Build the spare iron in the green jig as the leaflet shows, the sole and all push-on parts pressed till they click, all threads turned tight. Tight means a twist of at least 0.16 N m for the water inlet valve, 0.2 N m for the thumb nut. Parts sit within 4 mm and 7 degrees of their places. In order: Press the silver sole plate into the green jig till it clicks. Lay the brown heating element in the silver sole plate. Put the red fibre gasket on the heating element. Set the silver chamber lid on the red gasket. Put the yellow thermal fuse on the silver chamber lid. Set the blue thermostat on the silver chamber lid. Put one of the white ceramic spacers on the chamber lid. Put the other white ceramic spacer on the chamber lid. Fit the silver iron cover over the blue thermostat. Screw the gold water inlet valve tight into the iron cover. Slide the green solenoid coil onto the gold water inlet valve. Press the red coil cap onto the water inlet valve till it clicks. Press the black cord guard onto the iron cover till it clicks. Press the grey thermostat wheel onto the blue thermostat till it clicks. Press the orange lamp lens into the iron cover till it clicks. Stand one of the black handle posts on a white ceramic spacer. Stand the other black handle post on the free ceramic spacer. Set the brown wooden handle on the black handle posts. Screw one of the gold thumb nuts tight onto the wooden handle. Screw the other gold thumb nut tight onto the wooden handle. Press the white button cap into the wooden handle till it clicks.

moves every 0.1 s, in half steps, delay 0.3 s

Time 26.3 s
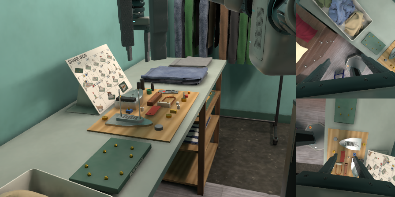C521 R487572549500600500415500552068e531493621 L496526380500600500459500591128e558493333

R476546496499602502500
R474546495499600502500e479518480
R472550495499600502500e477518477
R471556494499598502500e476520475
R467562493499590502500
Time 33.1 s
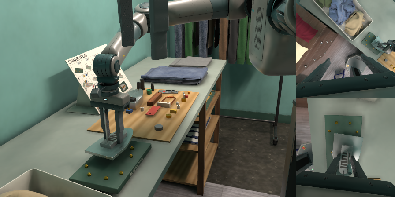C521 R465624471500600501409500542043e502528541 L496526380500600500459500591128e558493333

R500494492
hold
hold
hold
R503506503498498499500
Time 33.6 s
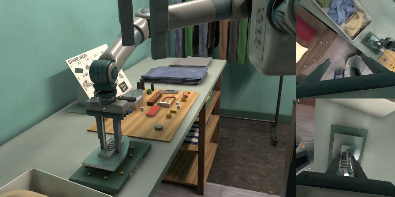C521 R464625463500600501407499537043e503529534 L497526381500600500459500591128e558493333

R505520505
R504526507
R505524505
R503518503
R504512501
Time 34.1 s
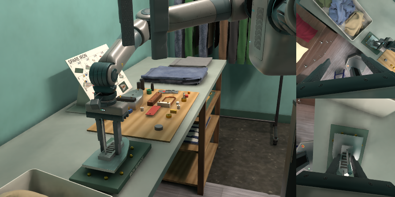C521 R464627463500600500407500536043e503531534 L497526380500600500459500591128e558493333

R503504503500500500500
R503498503
hold
hold
hold
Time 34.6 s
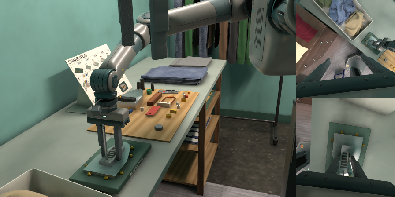C521 R464632463500600500407500536043e503534534 L497526380500600500459500591128e558493333

R504504501
R504516501
R504526501
R504536501
R504538501
R502534501
R501520502
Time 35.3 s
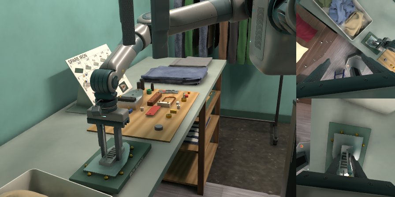C521 R464632463500600500407500536043e504535533 L497526381500600500459500591128e558493333

R501506502
R501496502
R501488502
hold
hold
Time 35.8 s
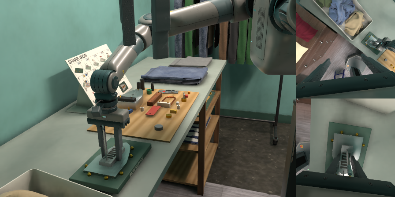C521 R465633463500600500407500536043e504535533 L497526381500600500459500591128e558493333

R502486501
hold
hold
R503492503
hold
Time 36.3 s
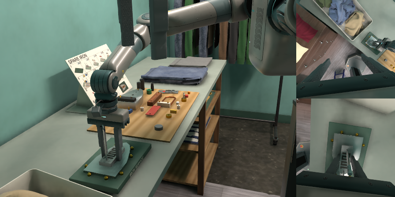C521 R465633463500600500407500536043e503535533 L496526380500600500459500591128e558493333

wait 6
R503498503500500500513
hold
hold
R504500501
hold
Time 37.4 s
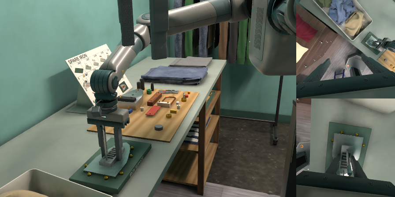C521 R464632463500600500407500536056e503535534 L497526380500600500459500591128e558493333

hold
hold
hold
R502476501
R502454501
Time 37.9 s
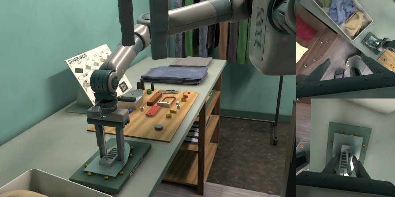C521 R465633463500600500407500536056e504535533 L497526380500600500459500591128e558493333

R502420501
R501396502
R501368502
R501352502500500500514
R503354503
R506370508
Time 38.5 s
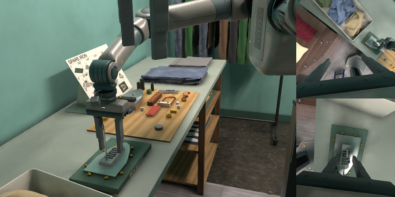C521 R464620463500600500407500536056e502525536 L497526380500600500459500591128e558493333

R509402519
R516434533
R525466561
R536488589
R547502618
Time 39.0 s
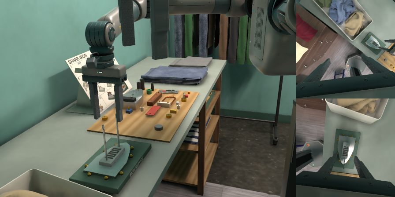C521 R465594464500600500407500536070e501509542 L497526380500600500459500591128e558493333

R555512639501498498500
R560520651e518494646
R563530656e527500646
R563536656e536506649
R563542656e544514645
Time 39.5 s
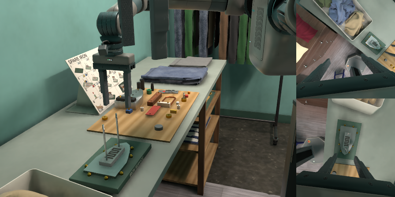C521 R473592485500600500407500535070e502506567 L497526381500600500459500591128e558493333

R563542656e552518643
R563544658500498500500e562518639
R563544656
R563544656
R563544656
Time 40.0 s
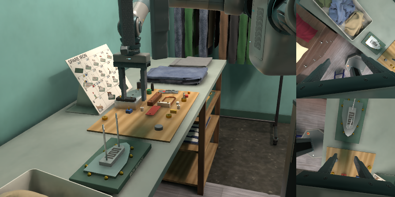C521 R486600517500600500406500535070e512508598 L497526381500600500459500591128e558493333

R563544656e597522622
R564544654e605520616
R564542654e612518607
R562542654501498498500e620520601
R561544656e628518595
